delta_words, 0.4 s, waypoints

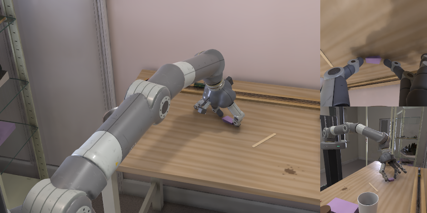R 201 1103 1549, 28 93 25, -66 0 75, 57, tips 0 -41 176, 30 125 157, 0 39 178, -30 125 157. Camera 1131, -2 56 83, 100 4 0

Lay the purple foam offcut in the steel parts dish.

R right 1 down 2 tipaway 0 close 2t500502500i500500500m500498500r500500500
